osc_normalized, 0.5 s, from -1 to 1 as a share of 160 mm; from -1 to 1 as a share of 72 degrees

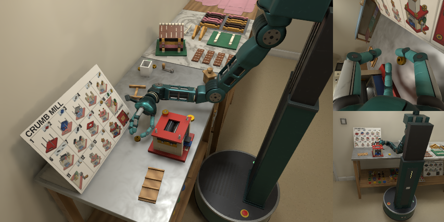R 478 369 913, -2 90 -44, 1 -44 -90, 39, tips 0 -28 152, 24 14 153, -24 14 153. Base. Camera 89 965 1700, 28 -67 -69, -92 -39 0

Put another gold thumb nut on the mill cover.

[-0.002, -0.003, -0.173, 0.000, 0.000, -0.004, 0.47, 0.000, 0.000, 0.000, 0.000, 0.000, 0.000, 0.000, 0.000, 0.000, 0.000, 0.000, 0.000]
